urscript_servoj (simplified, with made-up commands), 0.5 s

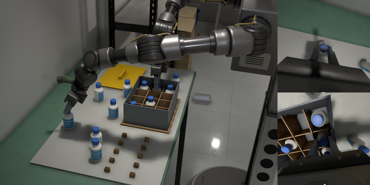R joints 96 -16 -118 81 -62 10 6, 463 79 947, 0 0 -100, 2 -100 0, 33. L joints 87 25 -124 38 -38 14 -60, 780 410 947, 45 1 -89, 2 -100 0, 26. Torso joints 826. Base. Camera 140 1561 1824, 23 -82 -52, -96 -28 2
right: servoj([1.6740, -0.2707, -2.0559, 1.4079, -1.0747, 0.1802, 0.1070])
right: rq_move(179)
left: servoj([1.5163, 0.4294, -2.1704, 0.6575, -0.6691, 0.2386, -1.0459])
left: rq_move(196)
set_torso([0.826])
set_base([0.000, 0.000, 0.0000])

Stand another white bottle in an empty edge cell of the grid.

right: servoj([1.7219, -0.2557, -2.0165, 1.4466, -1.1026, 0.2043, 0.1255])
left: servoj([1.6404, 0.4971, -2.1425, 0.8351, -0.7605, 0.1792, -1.0236])
left: rq_move(216)
set_base([0.000, 0.000, -0.0002])
